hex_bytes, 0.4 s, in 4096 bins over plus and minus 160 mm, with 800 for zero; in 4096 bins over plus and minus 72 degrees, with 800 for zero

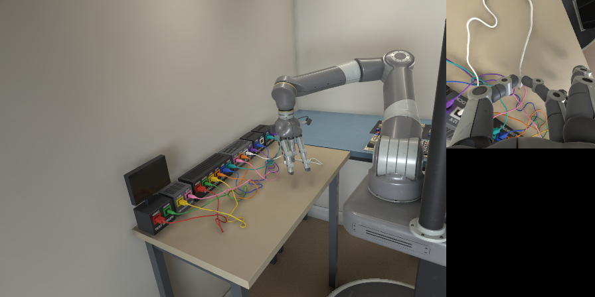R 187 580 1170, 0 100 0, 21 0 -98, 5, tips 0 -16 175, 30 108 170, 0 12 177, -30 96 175. Base. Camera 653, -5 40 92, 99 13 0

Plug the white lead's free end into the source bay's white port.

8EA4B66B87D87FAA2DFFF800800800800800800800800800800800800800800800
